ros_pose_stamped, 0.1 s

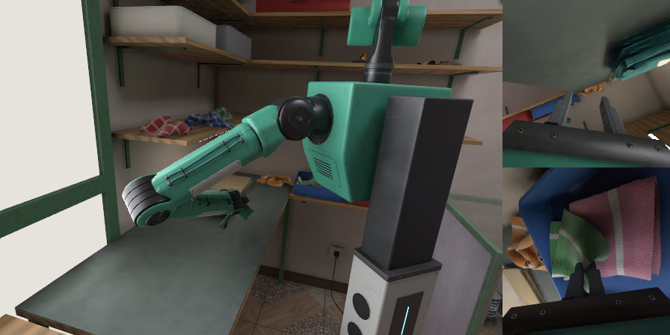R 774 -325 873, 37 37 -85, -61 -60 -52, 8. L 439 235 892, 74 -47 -48, 67 55 50, 46. Base. Camera -585 594 1387, 90 -34 -28, -34 -94 5
right_pose: {position: {x: 0.7742, y: -0.3252, z: 0.8734}, orientation: {x: -0.888, y: 0.371, z: -0.106, w: 0.251}}
right_gripper: {position: 0.0084}
left_pose: {position: {x: 0.4390, y: 0.2346, z: 0.8916}, orientation: {x: 0.474, y: 0.717, z: 0.009, w: 0.511}}
left_gripper: {position: 0.0455}
base: {forward: 0.0000, left: 0.0000, turn_left: 0.000}

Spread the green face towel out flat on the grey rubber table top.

right_pose: {position: {x: 0.7645, y: -0.3392, z: 0.8673}, orientation: {x: -0.894, y: 0.373, z: -0.098, w: 0.228}}
right_gripper: {position: 0.0065}
left_pose: {position: {x: 0.4390, y: 0.2345, z: 0.8917}, orientation: {x: 0.474, y: 0.717, z: 0.009, w: 0.511}}
